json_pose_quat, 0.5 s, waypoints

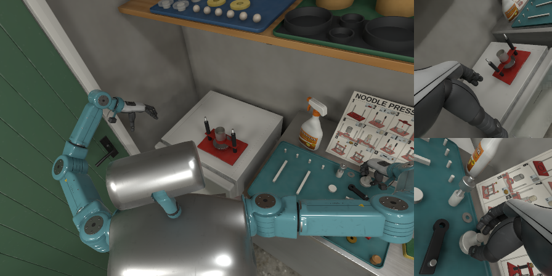R 272 -718 45, 0 0 -100, 100 9 0, 34, tips 15 22 125, 24 71 125, 6 71 125. L 552 198 271, 0 0 -100, -50 86 0, 96, tips 15 12 123, 21 -106 124, 4 -106 125. Base. Camera -199 -162 986, 65 8 -76, -5 -99 -15
{"right": {"position": [0.272, -0.718, 0.045], "rotation": [0.000, 0.675, 0.738, -0.001], "gripper": 0.034, "thumb": [0.015, 0.022, 0.125], "index": [0.024, 0.071, 0.125], "middle": [0.006, 0.071, 0.125]}, "left": {"position": [0.552, 0.198, 0.271], "rotation": [0.001, 0.260, -0.966, 0.002], "gripper": 0.096, "thumb": [0.015, 0.012, 0.123], "index": [0.021, -0.106, 0.124], "middle": [0.004, -0.106, 0.125]}, "base": [0.000, 0.000, 0.000]}

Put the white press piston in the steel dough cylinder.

{"right": {"gripper": 0.022, "thumb": [0.015, 0.029, 0.125], "index": [0.024, 0.065, 0.125], "middle": [0.006, 0.066, 0.125]}}
